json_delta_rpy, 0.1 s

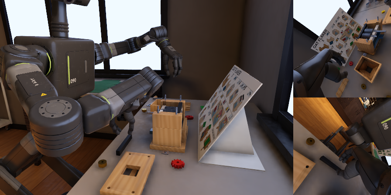R 320 -96 64, 0 20 -98, -100 0 0, 28, tips 15 25 125, 24 68 125, 6 68 125, -10 40 66, -21 39 59. L 446 255 222, 0 0 -100, -85 53 0, 26, tips 15 -26 124, 24 -67 125, 6 -67 125, -10 -40 66, -22 -39 59. Base. Camera 573 -701 377, -25 93 -28, 97 25 -2

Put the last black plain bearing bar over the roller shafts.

{"right": {"position": {"x": -0.3, "y": 0.3, "z": -4.9}}}
